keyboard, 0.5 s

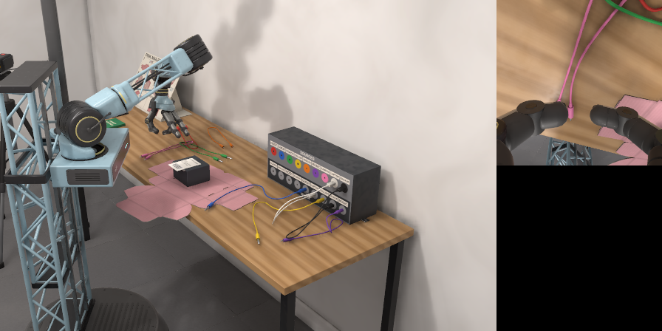R -402 1020 2547, -6 97 -23, 88 -6 -48, 22, tips 0 -24 158, 30 125 157, 0 22 160, -30 121 161. Base. Camera 1112, 0 42 91, 100 0 0

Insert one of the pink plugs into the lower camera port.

> a35 f11 s32 k1 e18 j1 x1
